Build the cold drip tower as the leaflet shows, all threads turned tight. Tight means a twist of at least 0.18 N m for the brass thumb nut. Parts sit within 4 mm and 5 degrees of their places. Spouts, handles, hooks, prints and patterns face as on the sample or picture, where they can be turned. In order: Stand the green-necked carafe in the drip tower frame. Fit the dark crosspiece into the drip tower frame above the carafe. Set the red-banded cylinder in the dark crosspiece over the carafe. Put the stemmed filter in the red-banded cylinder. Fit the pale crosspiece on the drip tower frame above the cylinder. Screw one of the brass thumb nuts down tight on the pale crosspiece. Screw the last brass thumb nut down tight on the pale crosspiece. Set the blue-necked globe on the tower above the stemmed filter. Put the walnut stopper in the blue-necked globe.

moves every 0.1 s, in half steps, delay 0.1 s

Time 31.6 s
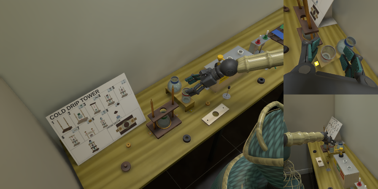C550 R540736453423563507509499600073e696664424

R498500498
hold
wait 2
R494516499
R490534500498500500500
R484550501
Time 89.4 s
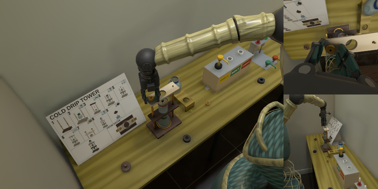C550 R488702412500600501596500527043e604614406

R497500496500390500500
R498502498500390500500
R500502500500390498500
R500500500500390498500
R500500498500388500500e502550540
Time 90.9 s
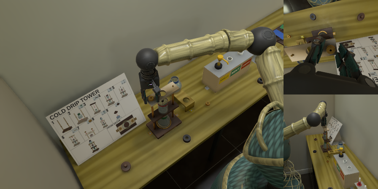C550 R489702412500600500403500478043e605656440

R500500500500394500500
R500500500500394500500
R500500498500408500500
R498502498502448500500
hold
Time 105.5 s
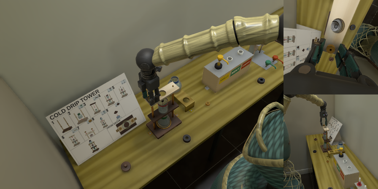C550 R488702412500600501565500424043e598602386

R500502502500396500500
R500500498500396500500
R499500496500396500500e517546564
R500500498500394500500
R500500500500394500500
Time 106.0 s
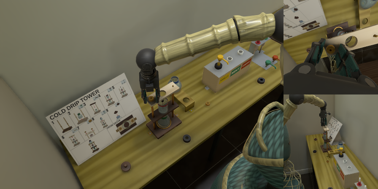C550 R488702412500600501599500512043e604614406

R500502500500396500500
R500502500500396500500
R500500498500394498500
R500500498500394498500
R498500498500396500500
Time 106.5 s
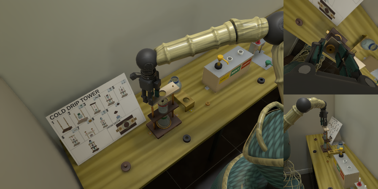C550 R489702412500600501545499589043e607628421

R500500498500396500500
R500500498500396500500
R500502498500394500500
R500502500500394500500
R500500500500396500500
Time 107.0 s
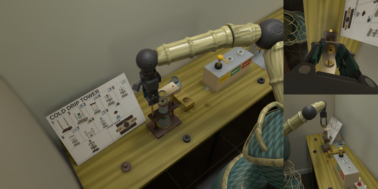C550 R488702412499600501451499587043e607642432

R498500498500396498500
R498500498500394498500
R500500498500394500500
R502500500500400500500
R500500500500434500500
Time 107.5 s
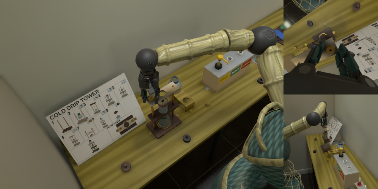C550 R489702412500600500400500508043e605655439

hold
hold
R502500498
R500500498500500500473
hold
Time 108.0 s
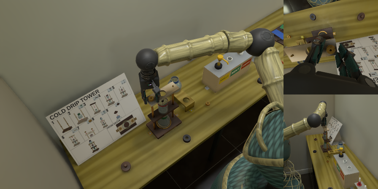C550 R489702412500600500401500488043e604658440

hold
hold
R500500498500506500500
R500500498500540500500
R500500498500580500500
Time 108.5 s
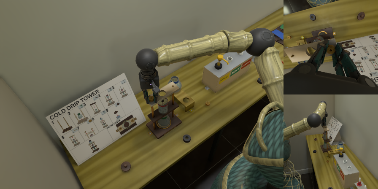C550 R488702412500600500400500493023e604658440

R500500500500602500490
R500500500500606500500
R500500500500606500500
R500500500500604500500
R500500500500482500500
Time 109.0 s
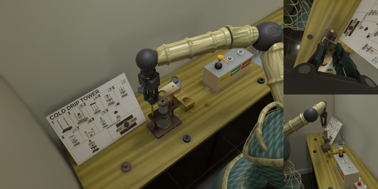C550 R488702412500600500435499576023e606647435

hold
hold
hold
hold
R500500498500510500500
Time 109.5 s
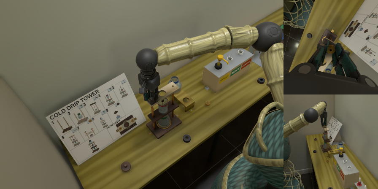C550 R488702413500600500424500565022e606647435

R500500498500522500500
R500500498500522500500
hold
hold
R500500498500506500540
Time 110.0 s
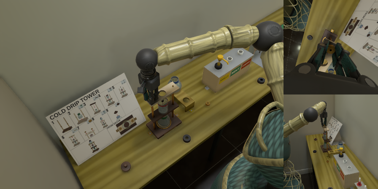C550 R488702413500600500430499571022e606646434

hold
hold
hold
hold
hold
R500482500
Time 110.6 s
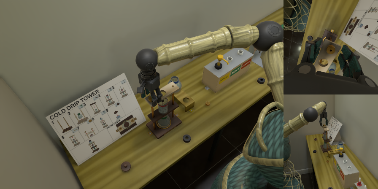C550 R488702412500600500432500573062e606646434

R500466502
R507462503
R518470509
R544478526500498500500
R567486542
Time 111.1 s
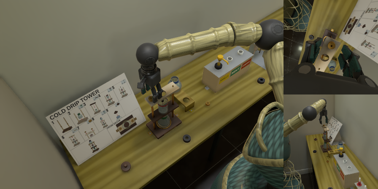C550 R490695413500600501432499573062e608643433

R586492550500498500500
R592498553500496500500
R592502553
R593508555500498498500
R592516553500496498500
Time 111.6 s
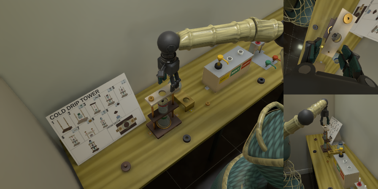C550 R512694426499600501430499571062e631646437

R589526549e587538509
R582542545500496500500
R575560540500496498500
R566574532500496498500
R556586525
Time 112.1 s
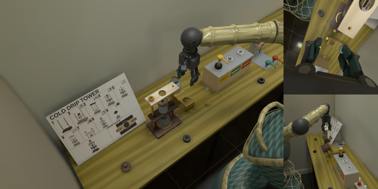C550 R535703439499600500427499569062e655657439

R553590522500498500500
R553592520500496500500
R551592518e550556504
R551592518500498498500e547556503
R551592518500498498500e547550499
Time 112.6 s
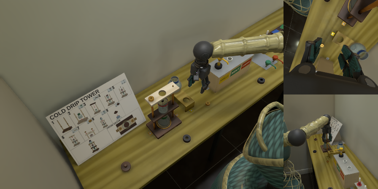C550 R550728446499600500425499567062e670670440

R551592518500498500500e548552496
R548592517
R548592517500498500500
R540582514
R533570510500498500500
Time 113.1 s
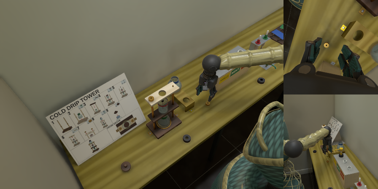C550 R564753451500600500424500565062e683684439

R522550508
R511532504
R502514502
R500508500
hold
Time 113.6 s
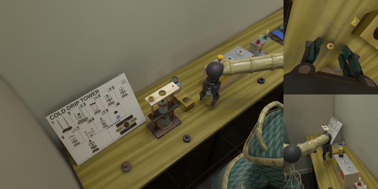C550 R569766453500600499424500564062e687690439

hold
hold
hold
hold
R500514500
R502530500502500500500e501520504
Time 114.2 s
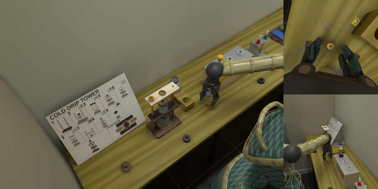C550 R569766453500600500424500565062e687690439

R502536500
R500532500
R500520500
hold
hold
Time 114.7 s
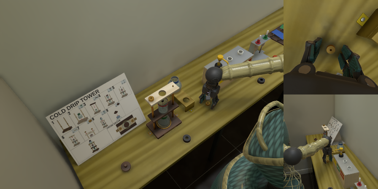C550 R570774453500600500424500565062e686694440

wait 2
R498500498500500500460
R500500498500500500460
R500500500500500500460
R500498500500500500467
hold
